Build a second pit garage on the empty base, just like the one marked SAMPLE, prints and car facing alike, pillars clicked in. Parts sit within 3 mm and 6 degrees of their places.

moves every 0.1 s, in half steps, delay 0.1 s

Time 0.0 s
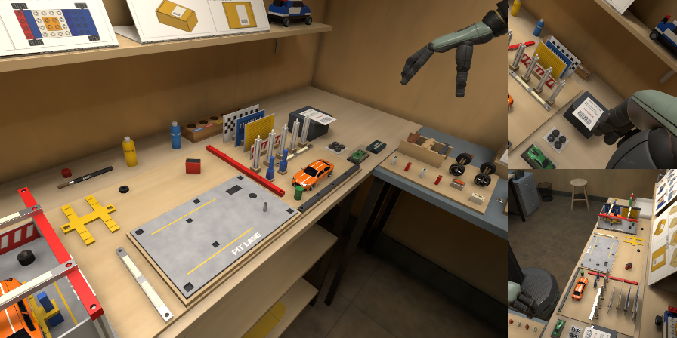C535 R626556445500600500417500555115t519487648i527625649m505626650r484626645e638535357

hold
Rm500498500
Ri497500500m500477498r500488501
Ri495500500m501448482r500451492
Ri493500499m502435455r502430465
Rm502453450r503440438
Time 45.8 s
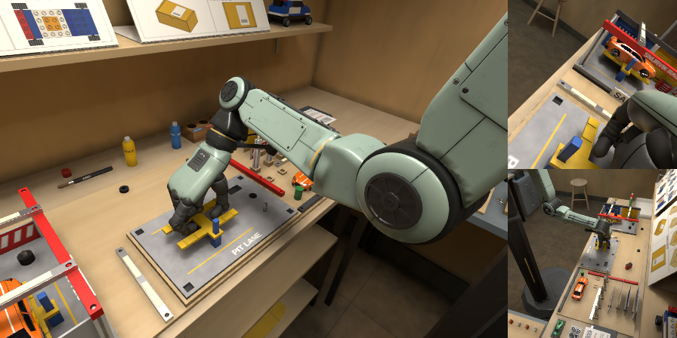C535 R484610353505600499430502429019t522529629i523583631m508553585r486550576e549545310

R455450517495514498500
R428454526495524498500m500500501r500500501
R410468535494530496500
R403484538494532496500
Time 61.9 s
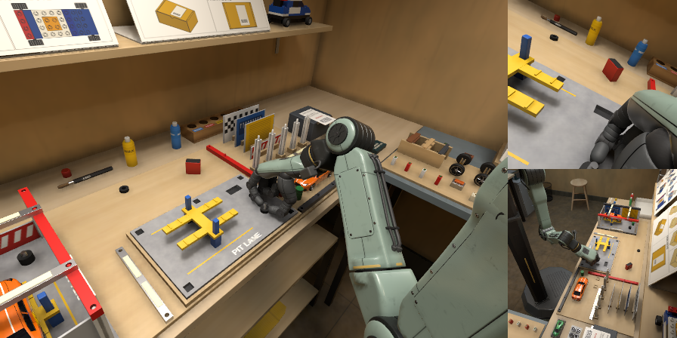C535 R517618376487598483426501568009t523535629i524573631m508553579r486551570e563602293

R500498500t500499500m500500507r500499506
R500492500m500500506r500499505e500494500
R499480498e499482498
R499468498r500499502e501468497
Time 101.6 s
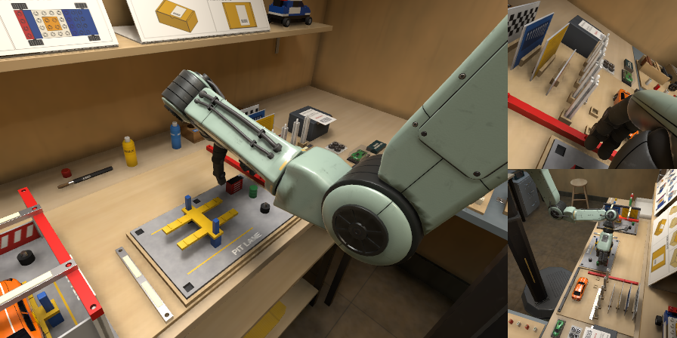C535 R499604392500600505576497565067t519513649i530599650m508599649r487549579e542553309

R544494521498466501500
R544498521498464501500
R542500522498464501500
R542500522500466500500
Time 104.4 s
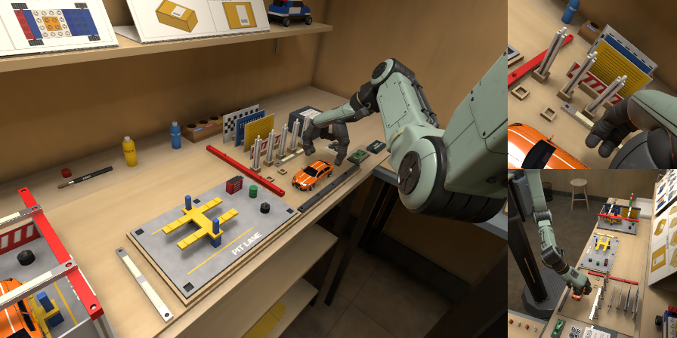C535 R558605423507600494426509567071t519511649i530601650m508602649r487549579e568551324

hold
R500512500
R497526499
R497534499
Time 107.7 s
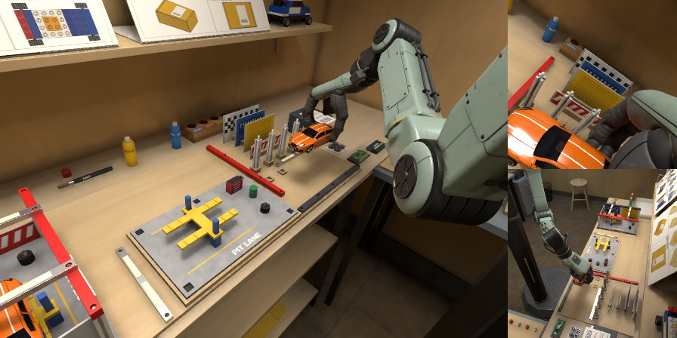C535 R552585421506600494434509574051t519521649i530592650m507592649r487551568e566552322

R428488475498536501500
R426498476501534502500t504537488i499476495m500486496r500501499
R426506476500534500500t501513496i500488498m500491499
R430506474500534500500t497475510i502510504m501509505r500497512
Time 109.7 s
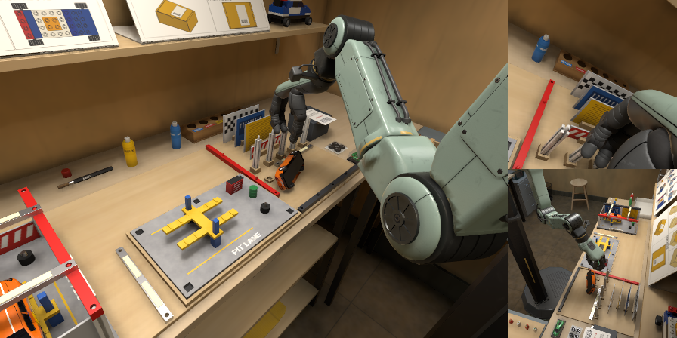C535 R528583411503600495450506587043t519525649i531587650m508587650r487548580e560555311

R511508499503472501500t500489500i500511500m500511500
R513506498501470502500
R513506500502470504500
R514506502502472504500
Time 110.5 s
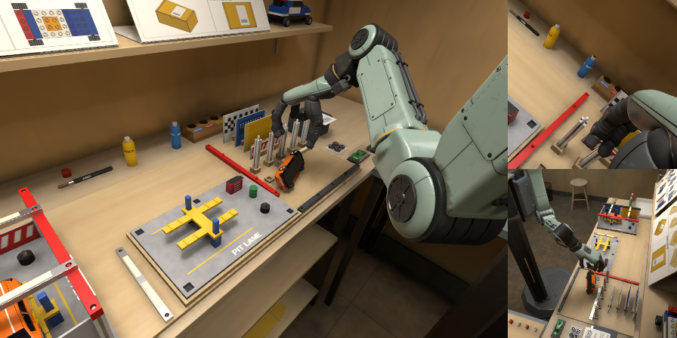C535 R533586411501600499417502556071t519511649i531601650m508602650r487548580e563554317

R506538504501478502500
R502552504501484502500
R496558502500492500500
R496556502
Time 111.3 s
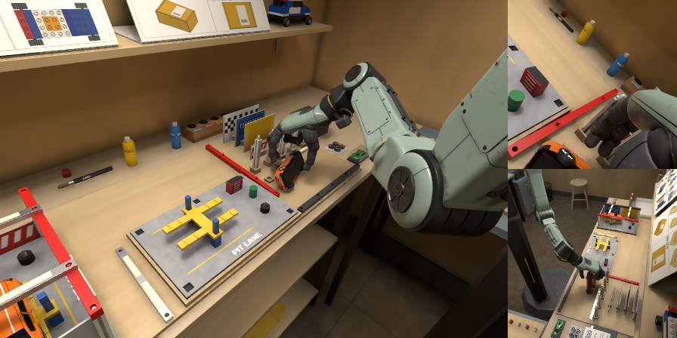C535 R534606412500600499409500540071t519511649i531601650m508602650r487548580e564553319

R500534500
R500530500
R504516498
R509504496
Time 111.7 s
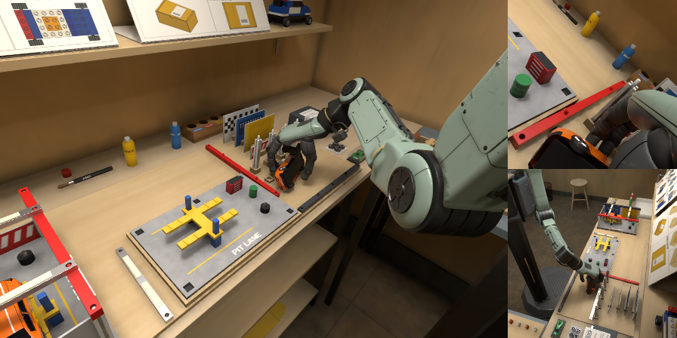C535 R534613412500600499409500540071t519511649i531601650m508602650r487548580e564553319

R509498496
R509498496
R507494497
R505492497500498500500
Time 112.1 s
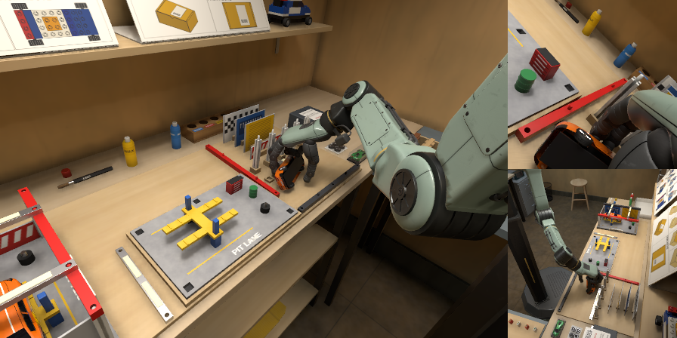C535 R536614411500600500409500541071t519511649i531601650m508602650r487548580e564553318

R505492497
R505492497500500500500
R505492497
R507492497
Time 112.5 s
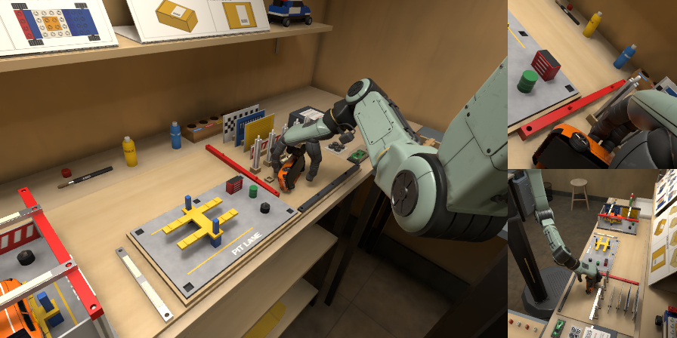C535 R537612411500600500408500540071t519511649i531602650m508602650r487548580e565554318

R507492497
R507494497
R507494497
R507494497
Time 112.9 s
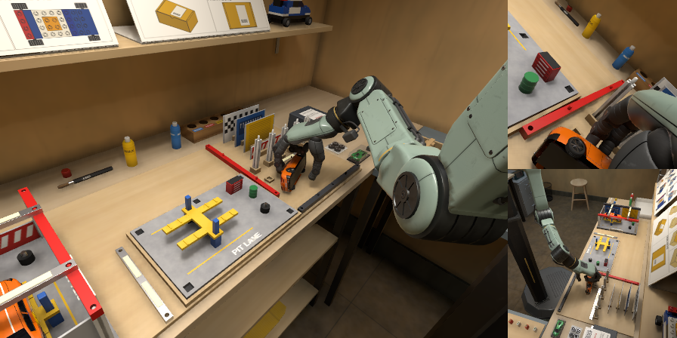C535 R538611410500600500408500540071t519511649i531602650m508602650r487548580e565554317

R505498497
R502500499
hold
hold
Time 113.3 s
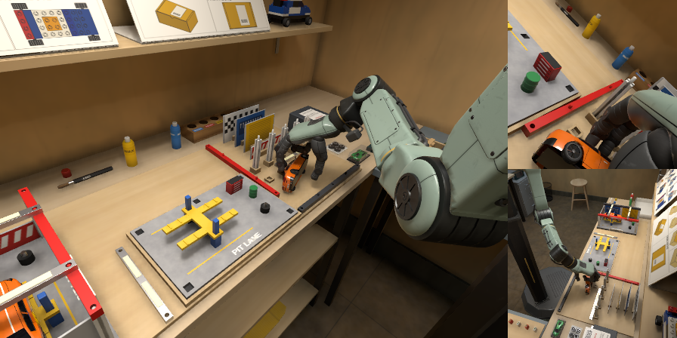C535 R540610410500600500408500540071t519511649i531602650m508602650r487548580e565554316

hold
hold
R493502503t500502500m500499500
R486504509t500505500i500496500m500495500
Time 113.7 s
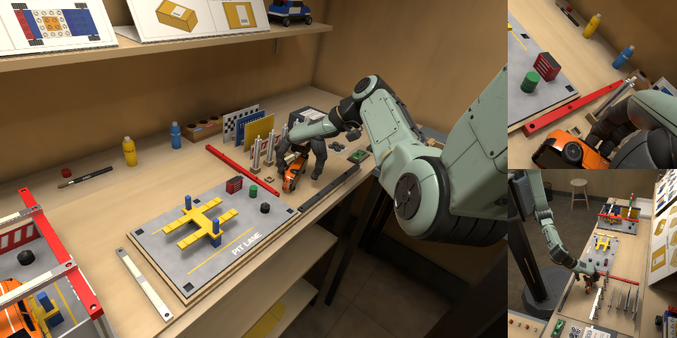C535 R539610410500600500408500540071t519511649i531602650m508602650r487548580e565554316

R486504511t500505500
R487502511t500504500i500496500m500495500
R493502503t500504500i500495500m500495500
Ri500495500m500495500
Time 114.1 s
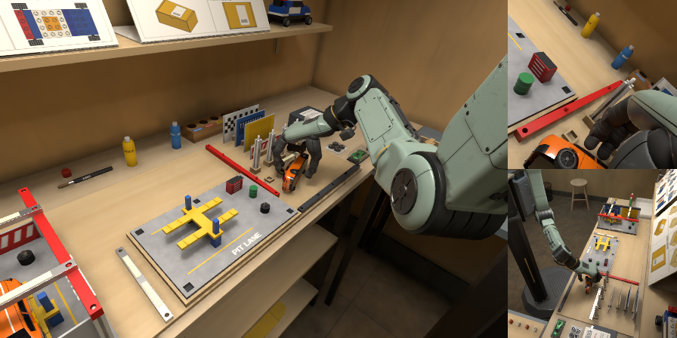C535 R537611412500600500408500540062t519516649i531598650m508597650r487548580e565553319

R499500498t500503500i500495500m500495500
Rt500504500i500495500m500495500
Rt500504500i500494500m500495500
Rt500504500i500494500m500495500
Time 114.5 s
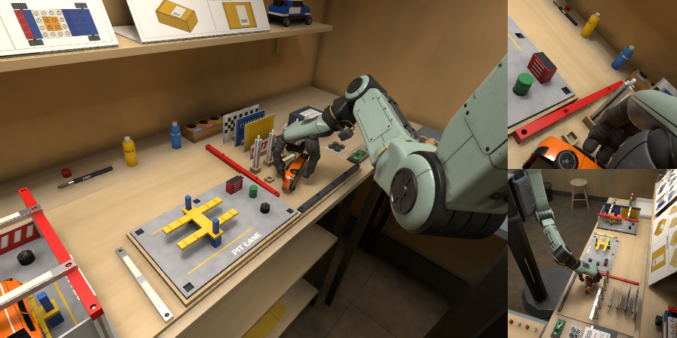C535 R536611412500600500408500540052t519520649i531592650m508591650r487548580e564553319

Rt500505500i500494500m500495500
R500500500500502500500t500505500i500494500m500495500
Rt500505500i500494500m500495500
Rt500505500i500493500m500495500
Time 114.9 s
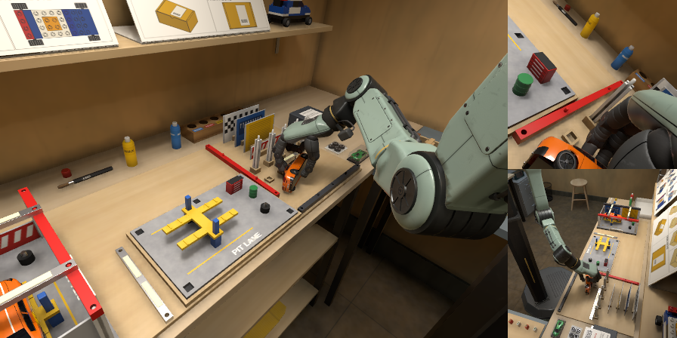C535 R536611412500600500409500541040t520525649i531584650m508584650r487548580e564553318

Rt500506500i500499500m500499500
Rt501510498i499494498m500496498r500500499
Rt501521494i499489496m499491496r500500496
R500498500t502528491i498484495m499486494
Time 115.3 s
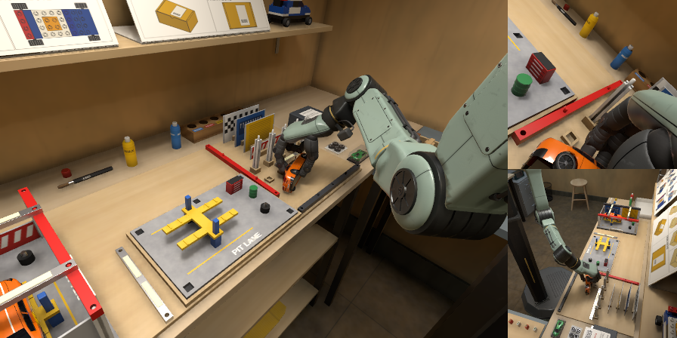C535 R536611412500600500409500541035t520528649i531582651m508583650r487548580e564553318

R500488500r500500496
R500478500t503528492i498484496m500486496r500500497
R500482500r500500497
R500492500r500500497
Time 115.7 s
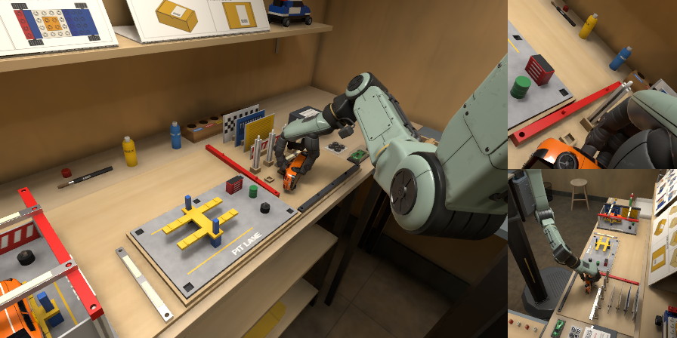C535 R536609412500600500409500541033t519529649i531581650m508581649r487548575e564553318

Ri498485496r500501497
hold
R500496500r500501497
R500478500
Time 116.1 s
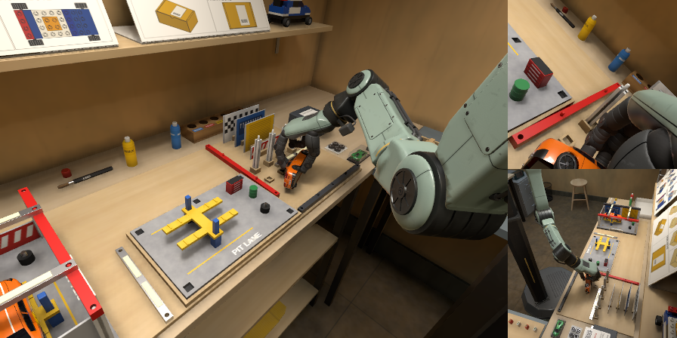C535 R536608412500600500409500541033t519529649i531581650m509581650r487549571e564553318

R500456500
R500430500t504528492r500501498
R500412500
R497400499
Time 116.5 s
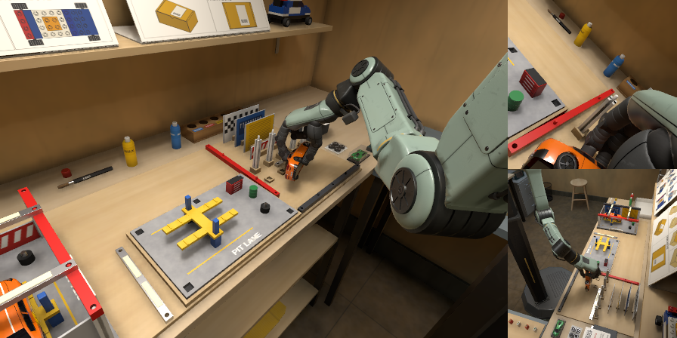C535 R536599412500600500409500541033t519529649i531581650m509581650r487550569e564553319

R491398500m499487495r500501500
R470404499498502501500
R447418497498506501500
R421448498499510498500
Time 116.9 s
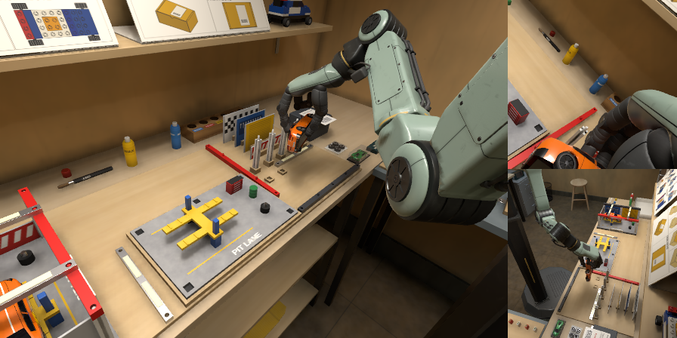C535 R535580412500600501409500541033t520529649i531581650m508581650r487551568e564552323

R403480496499512498500
R395504495500512500500
R397518494500512500500
R400526495500512500500
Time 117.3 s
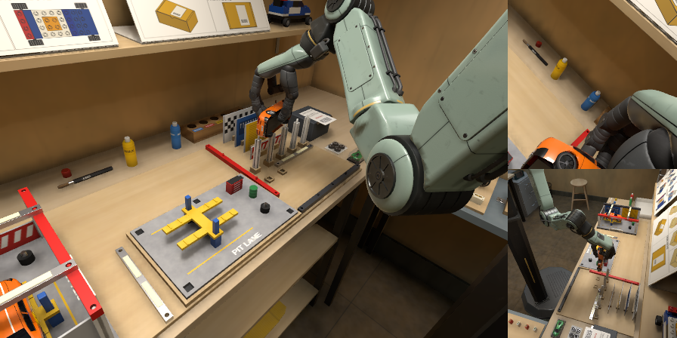C535 R513572411501600500413501549033t520529649i531581650m508581650r487551568e557551325

R400526495503512501500
R397526494503512501500
R397526494502512499500
R398526496502512499500
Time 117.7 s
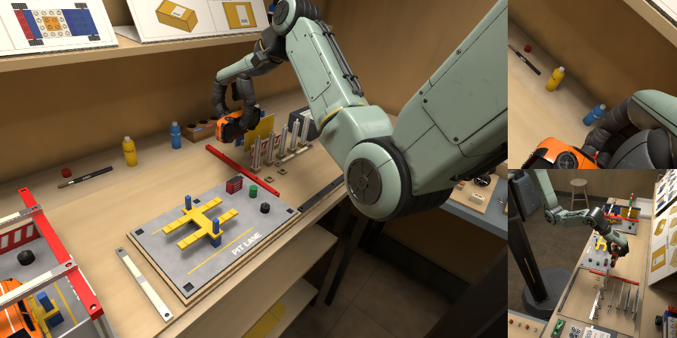C535 R494577410502600499417502556033t520529649i531581650m508581650r487551568e550551323

R399528498503512501500
R403536496501512502500
R409546495501512502500
R420562496503510501500
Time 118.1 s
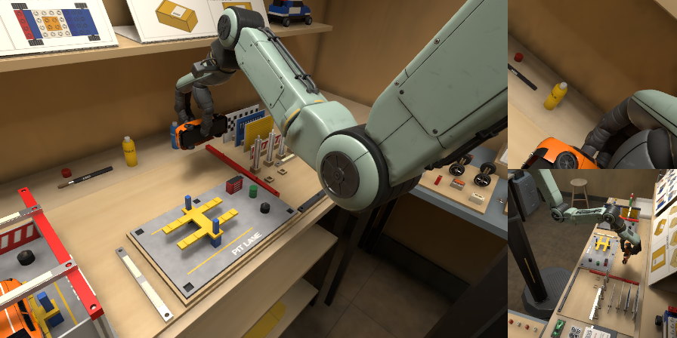C535 R469584409503600499424503564033t520529649i531581650m508581650r487551568e540548325

R437576497503508501500
R462578499
R482570500501502502500
R496554500
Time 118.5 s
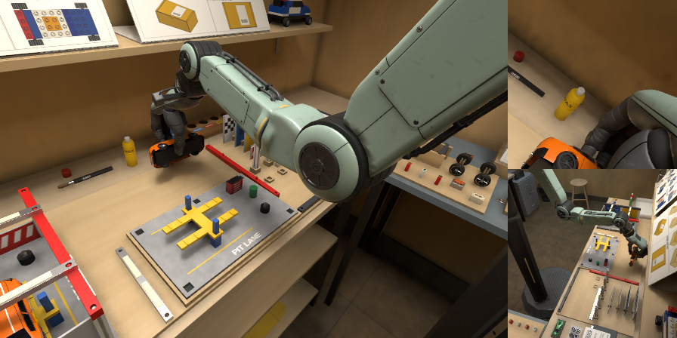C535 R455600408503600499427503569033t520529649i531581650m508581650r487551568e534546326

R502534499
R503518501
hold
hold
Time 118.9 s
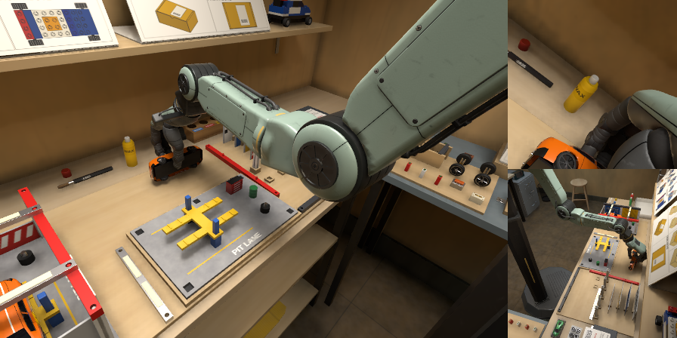C535 R454608408503600499428503569033t520529649i531581650m508581650r487551568e533546326

R502498499
R502500499
R502504499
R502510499503500501500
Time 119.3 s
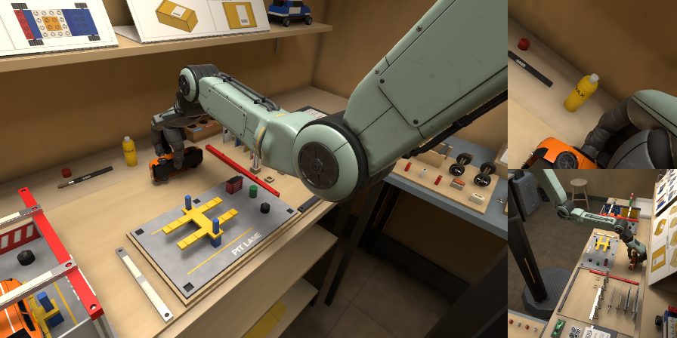C535 R454609408503600499428502569033t520529649i531581650m508581650r487551568e533546326

R503512501503498501500
R503512501
R501506502
Rt502522494i498488497m499490496
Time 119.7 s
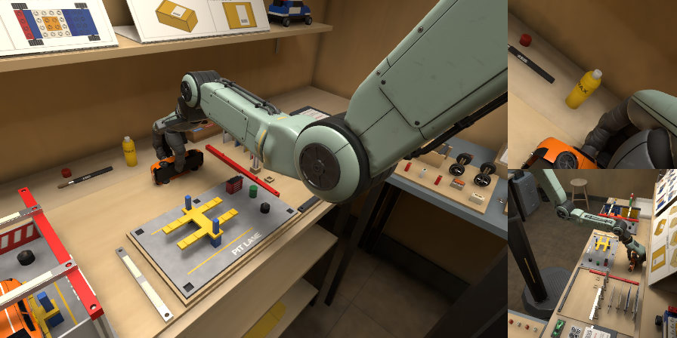C535 R454611408502600501427501568033t520529649i531581650m508581650r487551568e534546325

Rt500507499i499496499m500497499
Rt500499500i500501500m500501500
hold
Ri500501500m500501500
R499502498t500500499i500501500m500501500
Rt500498500i500503500m500503500
Rt500494500i500508500m500507500r500499503
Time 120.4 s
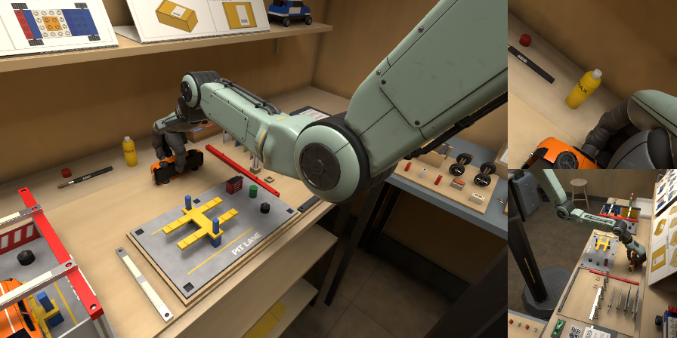C535 R454611408502600501427501568037t520526649i531583650m508583650r487551568e534546325

Rt500491500i500510500m500510500r500498507
Rt500493500r500497508
Rt500497500r500498507
Rr500499505
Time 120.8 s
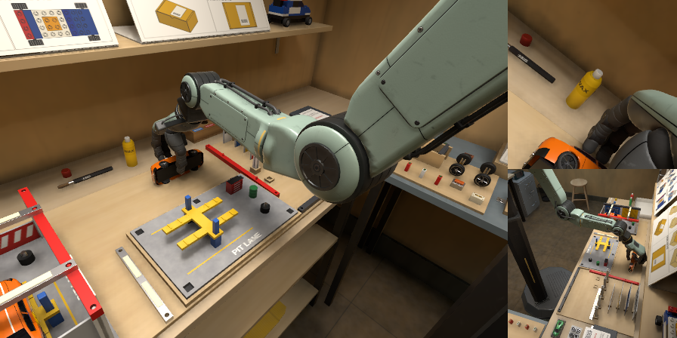C535 R454612408502600501427501568055t520519649i531593650m508592650r487549574e534546325

R502500499
R505504496499500503500r500500502
R510508493500498504500
R510506493502498504500
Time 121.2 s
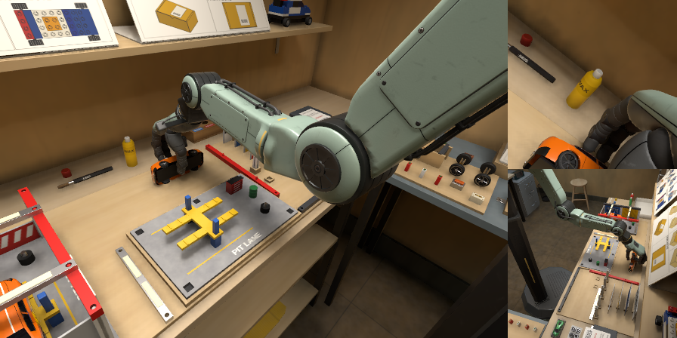C535 R454612408502600500427501568056t520518649i531594650m508594650r487548579e534547325

R508500494504500503500
R505498493504500505500
R505498493503500505500
R505496496503500505500
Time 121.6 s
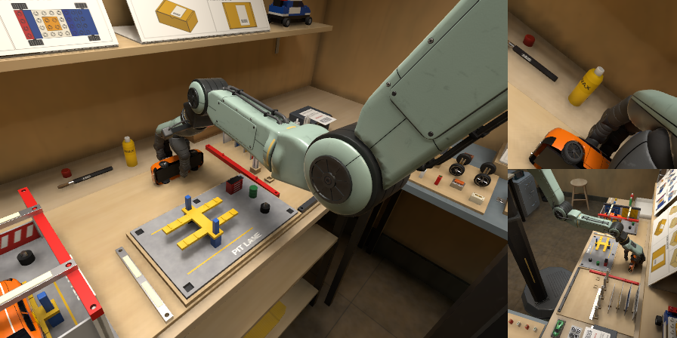C535 R456613407499600502427498568056t520518649i531594650m508594650r487548579e537549322

R505496497504500505500
R505494497504500505500
R505494496504500505500
R506496495504500505500
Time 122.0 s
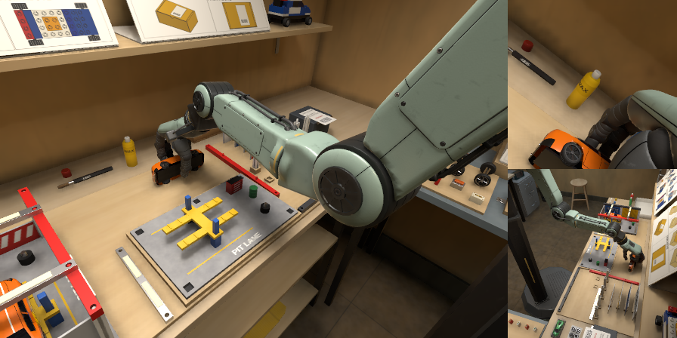C535 R457612406495600505427493568056t520518649i531594650m508594650r487548579e540550319

R506498495504500503500
R505498496504500503500
R504498494504500505500
R505496493504500505500i500499499
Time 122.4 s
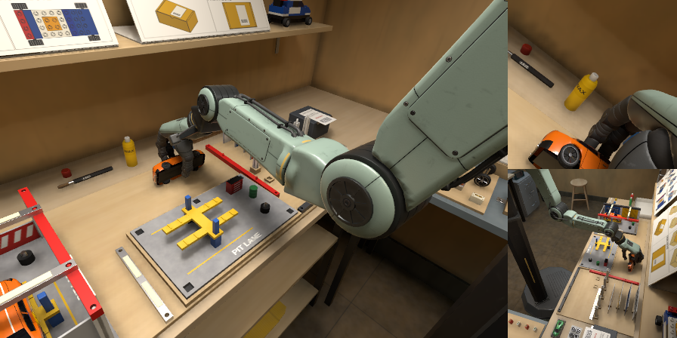C535 R458611405492599508427488567057t520518649i531594650m508594650r487548579e542551317

R506496495504500505500m500499499
R506498495504500505500
R506498495503500505500
R505498496503500505500
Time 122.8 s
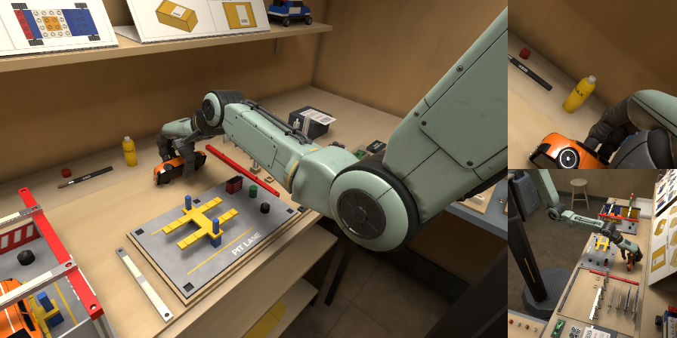C535 R459610404489599511427484567056t520518649i531593649m508594650r487548579e545553313

R505498496504500505500i500500501m500500501
R506498495504500505500
R505498493504500503500
R505498493504500503500
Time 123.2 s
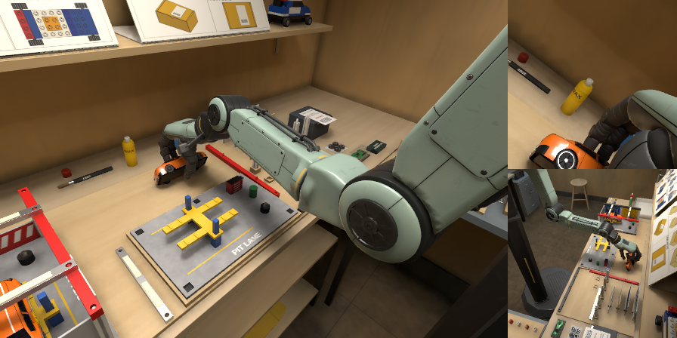C535 R460609403484598514428479566056t520518649i531594650m508594650r487548579e547554311

R506500495504500505500
R506500495504500505500
R506498495504500505500
R506500495504500505500
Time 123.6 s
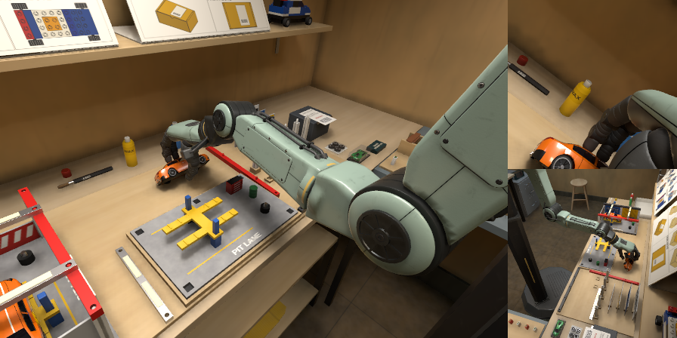C535 R461609402482597518429475566056t520518649i531594650m508594650r487548579e550555308

R505502496504500505500t500499500i500501500m500502500
R501506497t500496500i500505500m500505500
R500510500t500499500i500501500m500501500
R498512501t500496500i500504500m500503500
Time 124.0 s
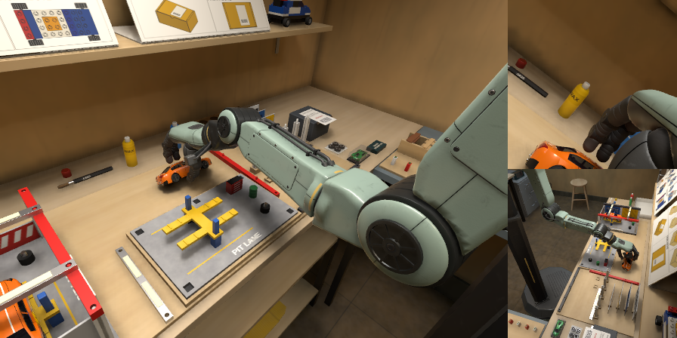C535 R462610401479596520430471565059t520517649i531595650m508596650r487548579e552555306

R498510501497500499500t500495500i500505500m500504500
R500508500496500497500t500494500
R500506500496500495500t500496500
R500506500t500498500
